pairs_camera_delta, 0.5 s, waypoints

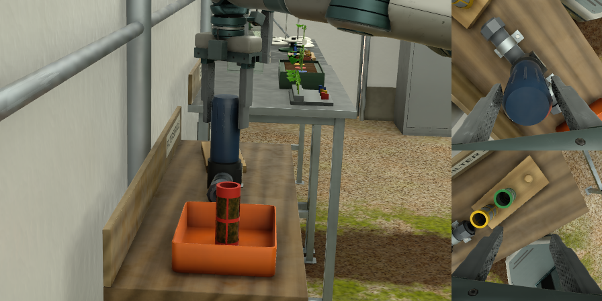R 65 -212 1726, -3 97 26, 67 -17 72, 70. L 0 -62 1475, -3 97 25, 83 17 -54, 73. Camera 1297, 3 -97 -26

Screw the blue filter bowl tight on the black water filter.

R: position x=+0 y=+0 z=+0 | L: position x=+0 y=+0 z=+0 rotation rx=-1.5 ry=+51.6 rz=+13.5 grip=-25
